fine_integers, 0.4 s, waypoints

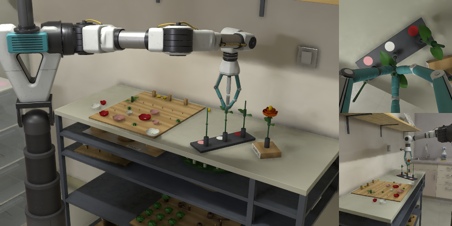R 24 -776 172, 0 0 -100, -72 -69 0, 7, tips 0 -12 199, 7 3 199, -9 5 199. Base. Camera -1778 -198 927, 91 -17 -39, -18 -98 1
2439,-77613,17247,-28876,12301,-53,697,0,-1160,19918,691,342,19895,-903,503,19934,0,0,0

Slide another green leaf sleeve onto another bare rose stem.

2412,-77651,14386,-28881,12307,-73,0,0,-12,19547,-460,-496,19381,320,-464,19339,7,-7,1
